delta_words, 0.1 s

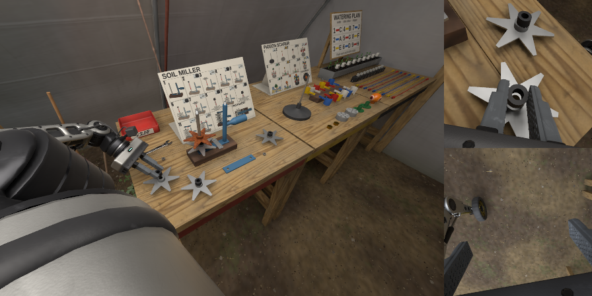R 489 209 -368, 0 100 0, 74 0 -68, 110. L -218 444 362, 74 65 -16, -22 0 -98, 21. Base. Head 42 43. Camera 1299, 0 68 73, 100 0 0

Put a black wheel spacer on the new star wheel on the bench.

R right 0 L down 3 close 21 B500500500 E500500
